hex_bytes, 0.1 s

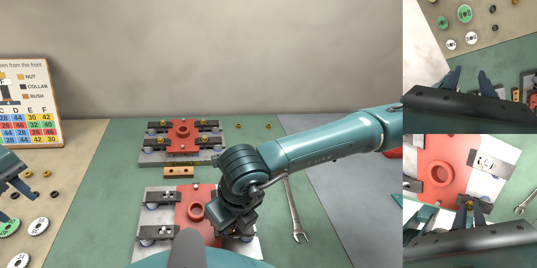R 63 453 180, 0 100 0, 83 0 56, 16. L -371 374 187, 0 100 0, 47 0 88, 41. Base. Camera 1407, 0 69 72, 100 0 0

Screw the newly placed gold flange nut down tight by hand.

800800800801800AA0EFA800800800800800800A16800800800
